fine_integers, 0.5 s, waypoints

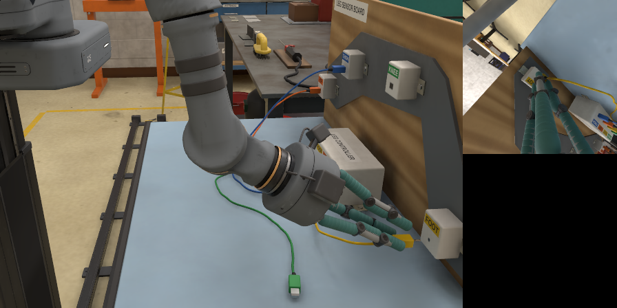R 654 -309 83, 86 7 -51, -51 -3 -86, 20. Base. Camera 414 -881 460, 1 91 -40, 100 -1 0
65356,-30949,8282,-16371,15200,-8599,1979,0,0,0

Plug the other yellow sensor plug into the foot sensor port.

66419,-30354,7971,-16508,15139,-8460,0,0,4,-4
